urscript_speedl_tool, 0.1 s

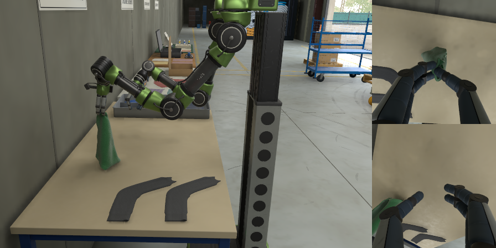R -283 534 1848, -8 98 -15, 74 16 65, 40, tips 0 -29 145, 12 28 146, -12 28 147. L -389 462 1507, -15 99 1, -2 -1 100, 0, tips 0 9 144, 12 -4 147, -12 -3 146. Base. Camera 1556, 1 32 95, 100 -2 0

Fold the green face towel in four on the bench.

speedl(in_tool([-0.034, -0.012, 0.032, -0.06, 0.05, -0.09]), a=5) # right
rq_move(172) # right
set_thumb([0.000, 0.000, 0.000]) # right
set_index([0.000, 0.000, 0.000]) # right
set_middle([0.000, 0.000, 0.000]) # right
speedl(in_tool([-0.109, -0.014, 0.079, -0.02, 0.07, -0.12]), a=5) # left
rq_move(255) # left
set_thumb([0.000, 0.000, 0.000]) # left
set_index([0.000, 0.000, 0.000]) # left
set_middle([0.000, 0.000, 0.000]) # left
set_base([0.000, 0.000, 0.00])
